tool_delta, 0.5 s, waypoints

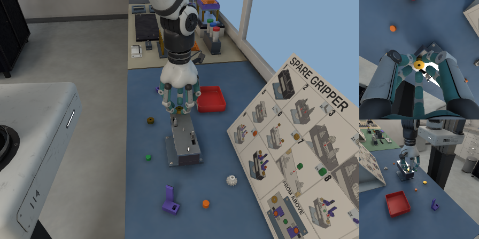R -1 440 591, 0 100 0, -7 0 -100, 31, tips 0 -24 146, 22 -7 147, 14 19 147, -14 18 146, -22 -7 146. Camera 548, 0 64 77, 100 0 0

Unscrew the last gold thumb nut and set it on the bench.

R500500508500500557501t500500500i500500500m500500500r500500500l500500500
